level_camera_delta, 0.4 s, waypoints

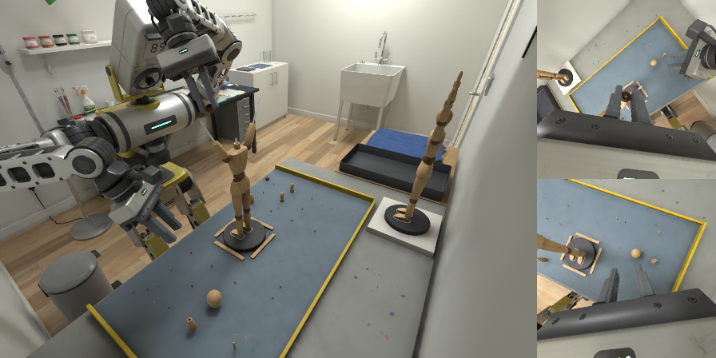R -213 400 407, 50 87 0, -1 0 -100, 28. L -131 173 550, 33 88 -35, -94 32 -11, 16. Base. Camera 643, -1 55 83, 100 2 0

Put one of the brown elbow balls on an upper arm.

R500500500 L472500489502501499484 B500500500
